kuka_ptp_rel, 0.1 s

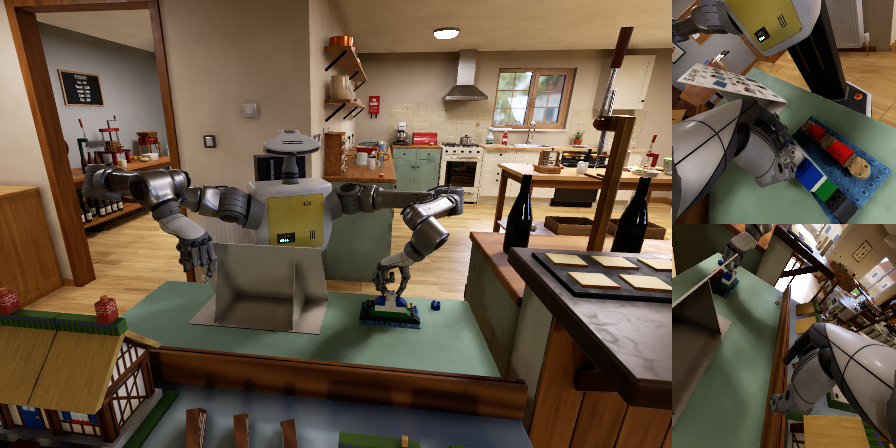R joints 126 112 -107 133 115 -58 -2, 463 -358 259, -2 -1 -100, 71 70 -2, 34, tips 13 16 134, 16 86 135, 7 47 80, -11 43 71. L joints 77 65 -64 111 131 -83 -76, 511 189 112, 0 0 -100, 72 70 0, 30, tips 15 -27 133, 26 -74 135, 6 -73 134, -11 -47 60. Torso joints 544. Base. Camera 1336 -342 637, -88 37 -30, 38 92 0

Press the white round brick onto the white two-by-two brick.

R: PTP_REL {A1 0.10, A2 -0.02, A3 0.10, A4 -0.03, A5 0.09, A6 -0.14, A7 0.06}
L: PTP_REL {A1 0.89, A2 1.90, A3 -0.23, A4 0.26, A5 1.14, A6 0.59, A7 1.03}
L: GRIP(48.8)
L: SET_thumb({thumb_x -0.5, thumb_y 1.8, thumb_z 0.0})
L: SET_index({index_x -0.5, index_y -2.4, index_z 0.0})
L: SET_middle({middle_x 0.5, middle_y -2.0, middle_z 0.5})
L: SET_ring({ring_x 0.0, ring_y 0.1, ring_z 1.8})
SET_torso({t1 -0.9})
